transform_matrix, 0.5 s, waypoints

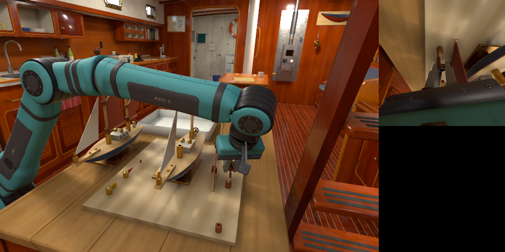R 913 -35 899, -15 45 -88, -96 -30 2, 16. Base. Camera 895 -596 1224, -17 92 -35, 98 18 2
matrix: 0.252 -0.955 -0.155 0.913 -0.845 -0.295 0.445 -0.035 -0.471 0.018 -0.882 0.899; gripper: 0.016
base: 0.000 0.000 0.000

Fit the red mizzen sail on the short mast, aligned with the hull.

matrix: 0.255 -0.955 -0.149 0.898 -0.839 -0.295 0.457 -0.015 -0.481 0.009 -0.877 1.063; gripper: 0.010
